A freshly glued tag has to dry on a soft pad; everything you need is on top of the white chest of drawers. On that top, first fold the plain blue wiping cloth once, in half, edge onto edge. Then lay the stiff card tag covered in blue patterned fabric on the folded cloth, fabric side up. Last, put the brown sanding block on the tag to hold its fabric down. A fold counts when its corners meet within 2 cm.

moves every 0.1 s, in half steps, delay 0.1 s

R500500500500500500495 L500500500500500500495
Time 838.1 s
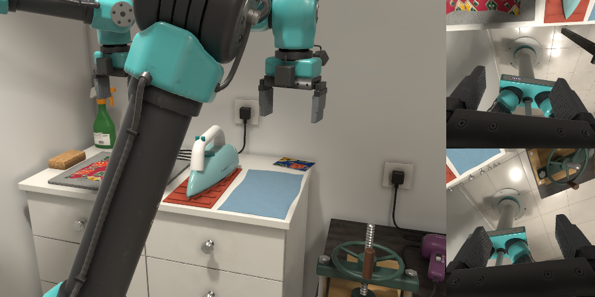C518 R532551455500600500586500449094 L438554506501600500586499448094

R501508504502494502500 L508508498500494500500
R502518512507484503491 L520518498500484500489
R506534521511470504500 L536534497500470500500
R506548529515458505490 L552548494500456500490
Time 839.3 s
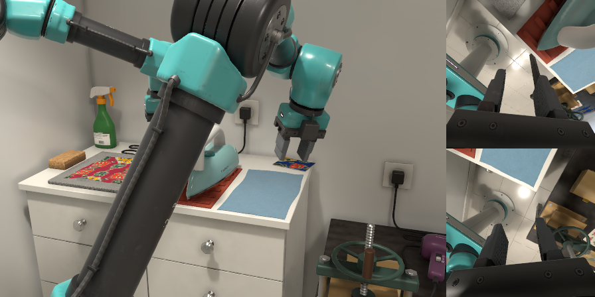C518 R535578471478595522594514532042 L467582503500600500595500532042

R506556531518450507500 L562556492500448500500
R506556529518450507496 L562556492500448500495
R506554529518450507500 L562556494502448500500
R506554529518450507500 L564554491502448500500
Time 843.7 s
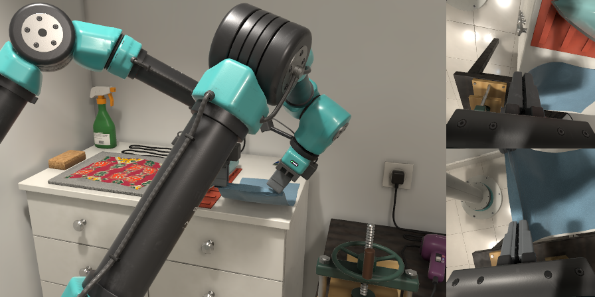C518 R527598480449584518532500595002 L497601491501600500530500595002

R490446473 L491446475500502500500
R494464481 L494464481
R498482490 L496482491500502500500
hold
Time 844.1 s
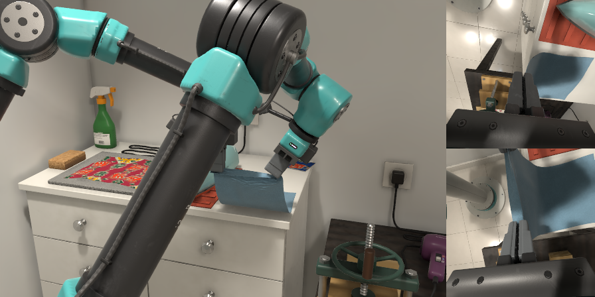C518 R526587475449584518532500595002 L496591486500600500532500595002

hold
hold
R505504515 L504504511
R510508531 L510508527
R518514547 L515514542
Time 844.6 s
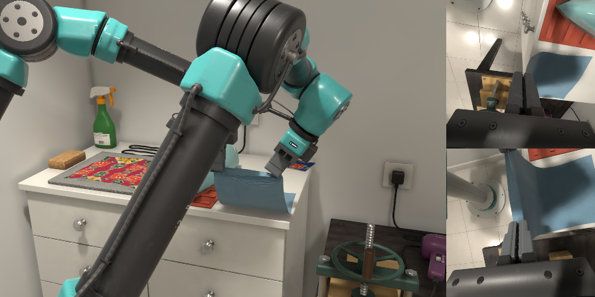C518 R526587476449584518532500595002 L496591486500600500532499595002

R522518559 L519518551
R523528563 L522528557
R522536559 L519536555500500500500
R519544553 L519544553
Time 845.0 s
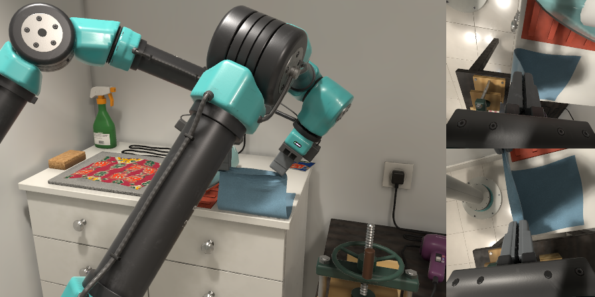C518 R530591488448584517532500595002 L500596497500600500532500595002

R519548551 L519548551
R519550551 L519550551
R519552551 L517550552
R519550551 L517550552
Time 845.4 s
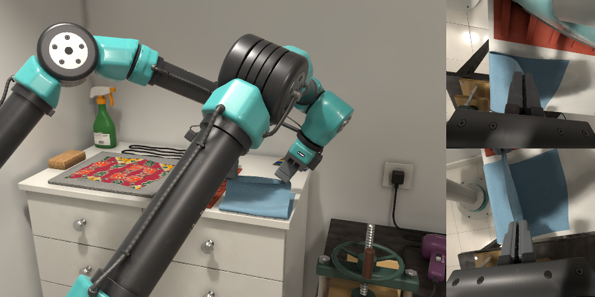C518 R534602500448584517532500595002 L504606509500600500532500595002

R518548549 L518548549
R515542542 L515540542
R511534534 L512532536
R510526529 L510526531
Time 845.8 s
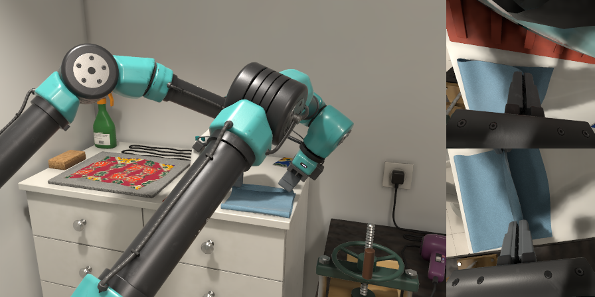C518 R538612510448584517532500595002 L508616519500600500532500595002

R509522525500500500511 L509524525500500500511
R505512515 L505512513
hold
hold
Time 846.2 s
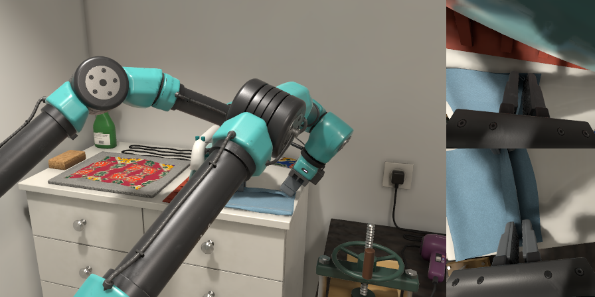C518 R540617515448584517532500595013 L509621525500600500532500595013

R500498500 L500498500
R500482498 L500482498
R499468494 L499468494
R492476481506500499500 L494476479506500499500
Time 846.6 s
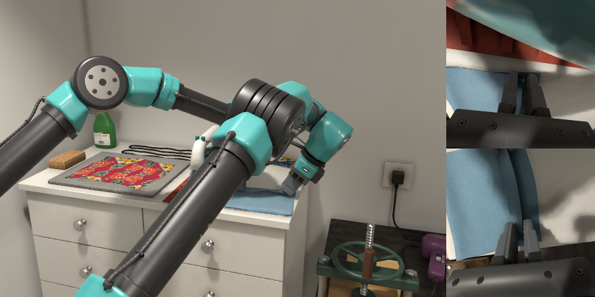C518 R540615515448584517532500595013 L509619524500600500532500595013

R487496468509500496500 L489496466509500496500
R489508467509500496500 L490508469509500496500
R494520479506500499500 L492520483506500499500
R498528490 L498528490
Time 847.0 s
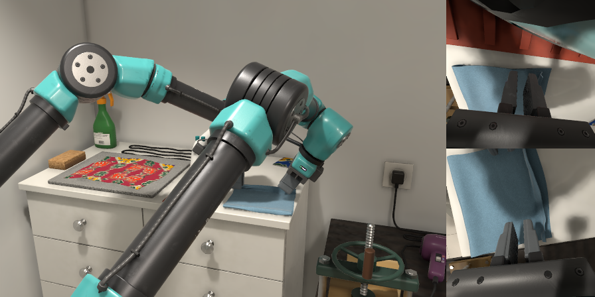C518 R538613510450584522532494595013 L507617519502600505532494594013

R500526498500500500511 L500528498500500500511
R501518506 L501518506
R504506509500500500521 L502504510500500500518
R504504511 L504504511
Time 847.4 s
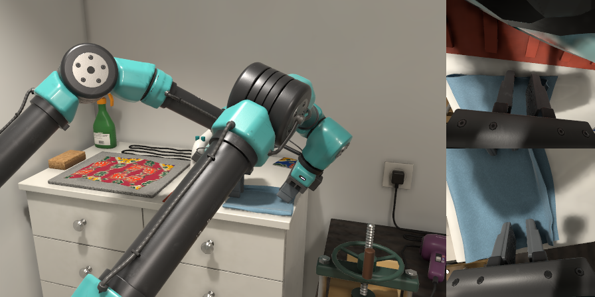C518 R538617509450584523532493595023 L507622518502600506532493594024

R504504511500500500513 L504504511500500500513
R505504513498500500500 L503504514498500500500
R502506512494500501512 L502506512494500501513
R504506511492500502500 L502506512493500504500
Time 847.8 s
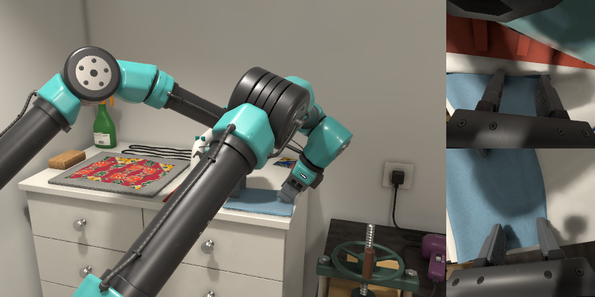C518 R539617511450584522532494595045 L508621521502600506532494594046

R504506509493500504500 L504506511493500504500
R502508508495500503500 L502506508495500503500
R501506504494500501500 L501504504495500503500
R501488504498500500500 L501488504498500500500
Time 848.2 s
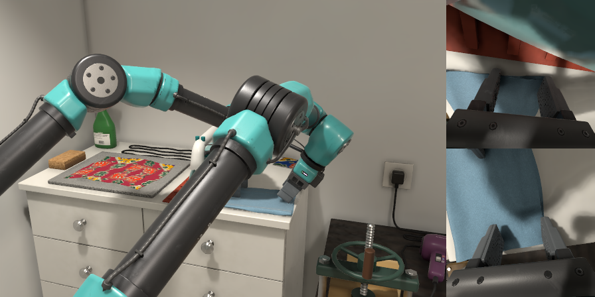C518 R539618513448584518532500595056 L509622523500600500532500595056

R501470506502500500500 L501468504502500500500
R501456504504500499500 L501454504504500499500
R501458504504500499500 L503458504504500499500
R501472504 L500474502
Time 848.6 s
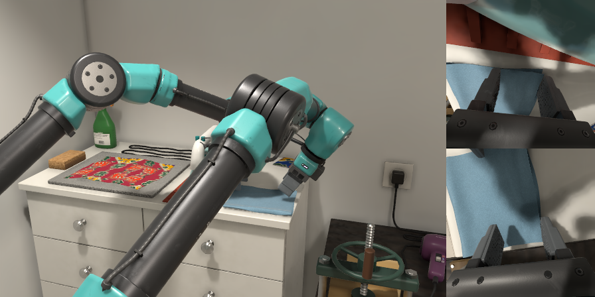C518 R540612514448584518532500595056 L509616523500600501532499595056

hold
hold
hold
R503498504502500498500 L496478501500504500500
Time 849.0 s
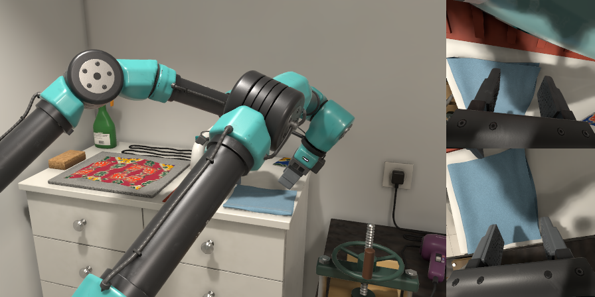C518 R540609515449584519532498595056 L509613524500600502532498595056

R508494511503502495500 L490454502500510500503
R514490518503504493500 L486426503500516500500
R519490525504506491496 L482410504500520500505
R521490534507508486500 L476400503500522500500
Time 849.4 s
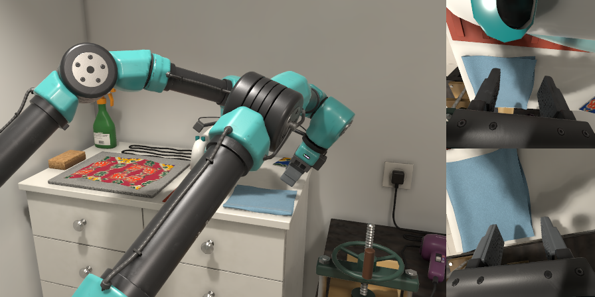C518 R542607518452585521534495594056 L507601524500600502541498591056

R519494545509510484484 L474408503498522500507
R516500558512512477500 L464418505498522500500
R517504572516516468479 L453432508500522500500
R516506580518518466500 L441446510500522500500
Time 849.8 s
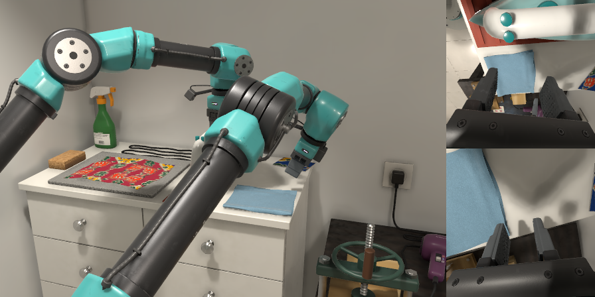C518 R546606529468589532540483590033 L500581525501600501556498583063

R517508582518520466482 L431458512498522502504
R515508583518520466500 L422472516498522502500
R515510585518520466500 L412482518500522500503
R515510585518518466500 L406490517500522500500
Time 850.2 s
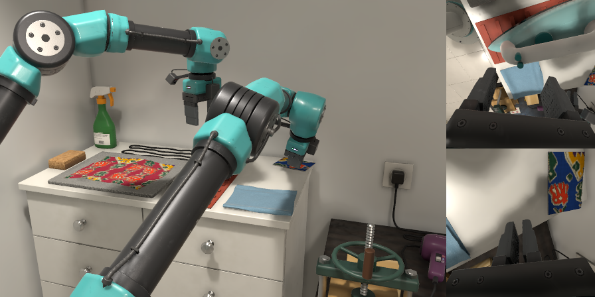C518 R550608547496589546545461580010 L484573528501600501569499572070

R517512584519518463500 L401498516498522500500
R515512585519518463500 L400502518498522500500
R513512583518518468500 L398504519500522502503
R510510567515516474500 L398510519500522502500
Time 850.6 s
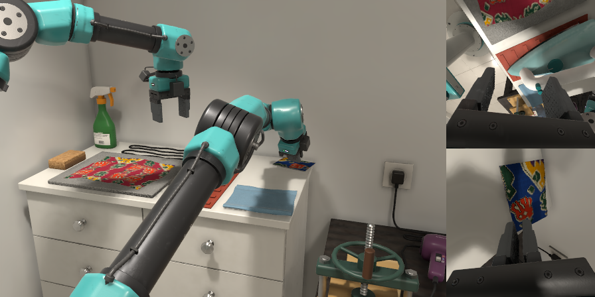C518 R553610565525580555542440568010 L462573532501600500581499559073

R507506545512510481500 L400514518498522500500
R505502524506506489500 L402520518498522500500
L407526515500520500500
L425526513500516500500
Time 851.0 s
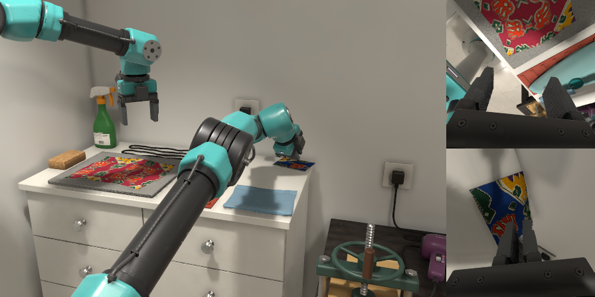C518 R554611573537572558540431561010 L440576536501600500589499545073

L449518508500512502500
L475510505
L492502502500502500500
hold
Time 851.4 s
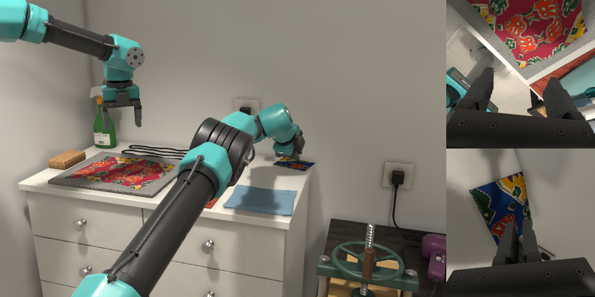C518 R554611573538572558539431561010 L430580538500600500593500538073

hold
R495520503495500503500
R489538504489500506500
R490540502491500506500
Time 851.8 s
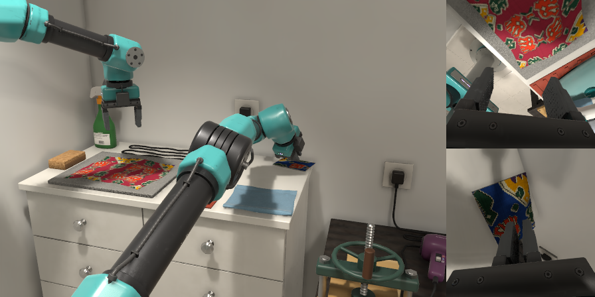C518 R553614574536574556541433563010 L430580538500600500593500538073

R495526497496500503500
R496514489496500503500
R489512478493500506500
R485512466489498506500
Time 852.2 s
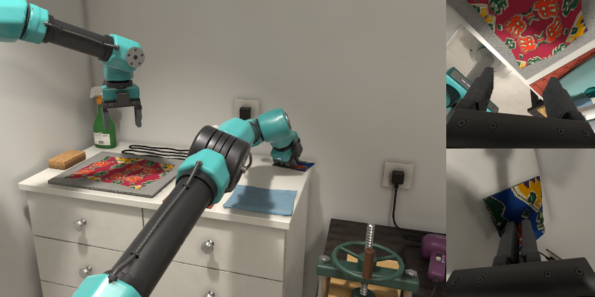C518 R552618572534577553542437565009 L430580538500600500593500538073

R484512460485494507500
R483512455484490509500
R479512449482490512500
R479512447480490512500
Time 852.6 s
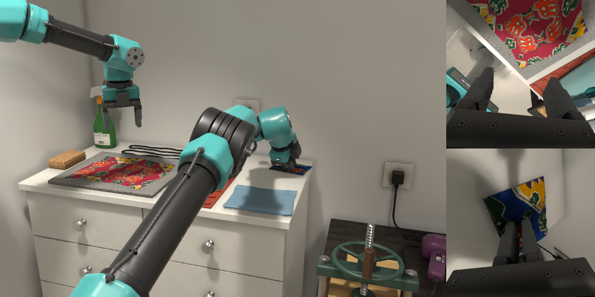C518 R548618562526585546542447574009 L430580537500600500593500538073

R479512449478488513500
R479512449476488511500
R479512447474488511500
R479512445472488514500
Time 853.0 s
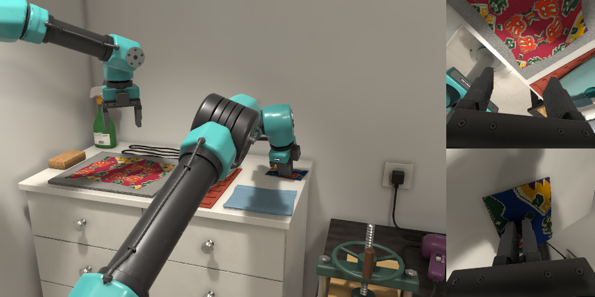C518 R544619553517592535539461583009 L430580537500600500593500538073

R479512445470488514500
R479510445468488513500
R479508449469488510500
R487498468481492508500
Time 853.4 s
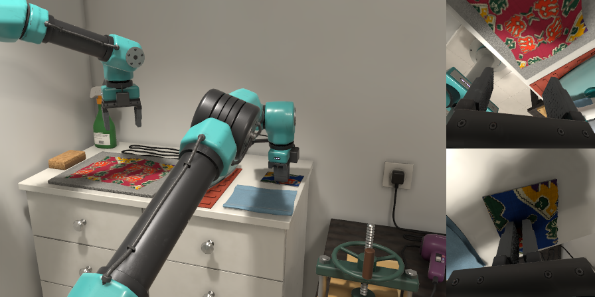C518 R540620541506599516534483593010 L430580538500600500593500538073

R496486489493498504519
R500482502496500501500
R501488506494500501537
R503494505492500502500
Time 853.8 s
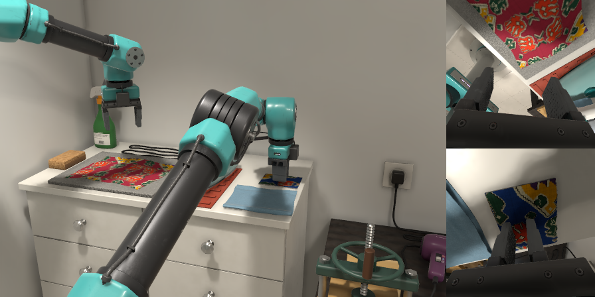C518 R539617539503600509532491594024 L430580538500600500593500538073

R503494505494500501537
R502496508495500503500
R502496508495500503538
R502498508494500501500
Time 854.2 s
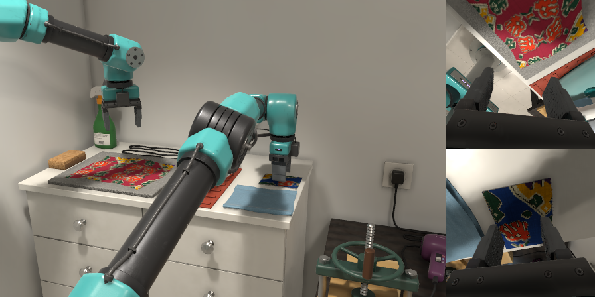C518 R539616540501600504532496595060 L430580538500600500593500538073

R503496505494500501529
R501498504
R501500504496500501500
hold
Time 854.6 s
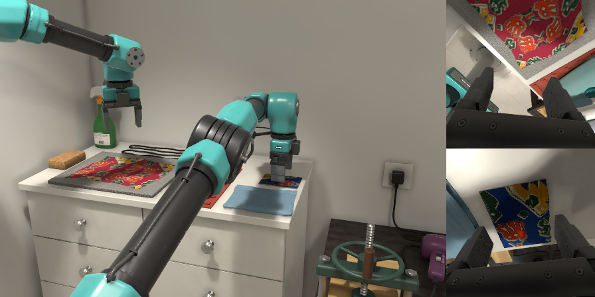C518 R540615541500600501532499595094 L430580537500600500593500538073

hold
hold
hold
R500510500
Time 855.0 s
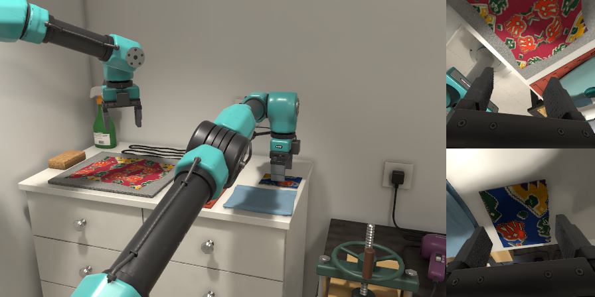C518 R540615542500600500532500595094 L430580537500600500593500538073

R498520500500498500500
R498522502
R500518502
R500518500
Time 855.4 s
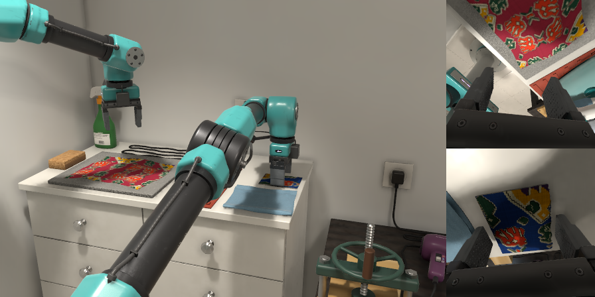C518 R540619542500600500531500595094 L430580538500600500593500538073

R500516498
hold
hold
R502508500500500500492
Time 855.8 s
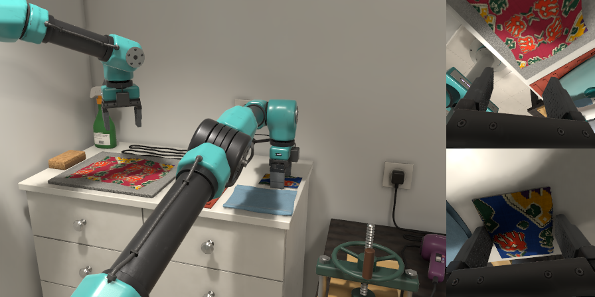C518 R539621542500600500531500595093 L430580537500600500593500538073

hold
hold
hold
R500500500
R500486498500500500497
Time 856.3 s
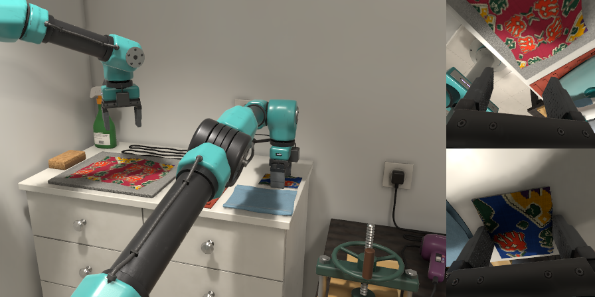C518 R540621542500600500531500595088 L430580538500600500593500538073

R499470496
R499462496
R499472496
R500488498
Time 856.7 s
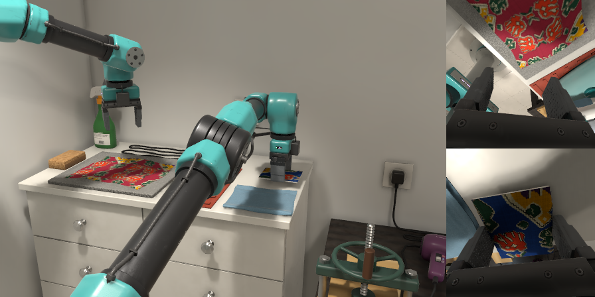C518 R539615541500600500531500595087 L430580538500600500593500538073

hold
hold
R491500486
R483498467
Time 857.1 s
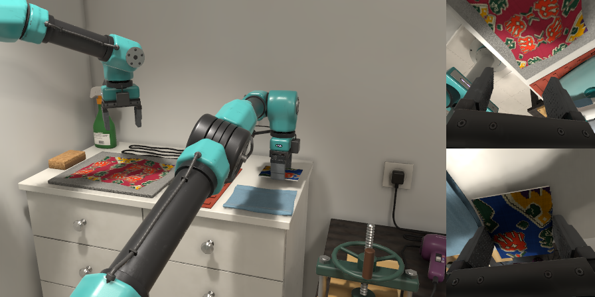C518 R539614541500600500531500595087 L430580538500600500593500538073

R477492449
R472496442
R466494433
R463496428498502500500
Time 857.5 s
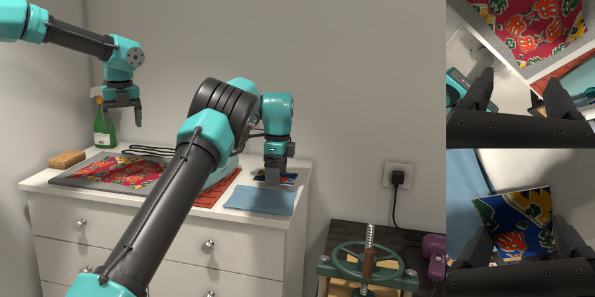C518 R534614529500600500531500595087 L430580538500600500593500538073

R464498424
R464502426
R472510440
R482524461
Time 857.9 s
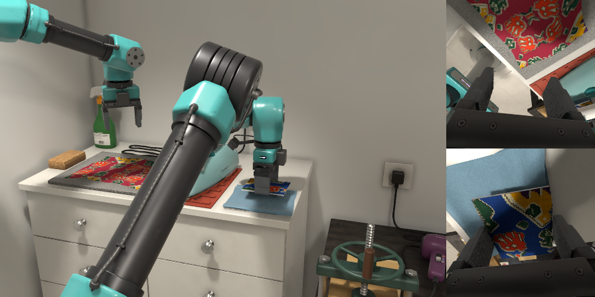C518 R526614513500600500532500595087 L430580537500600500593500538073

R489532478
R496528491
R500520498500500500507
hold
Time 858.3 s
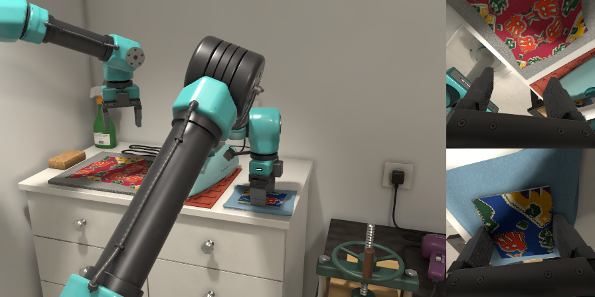C518 R524620509500600500532500595087 L430580538500600500593500538073

hold
hold
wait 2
R500476500 L484506511500506500500
R502452498 L466514525500512502500
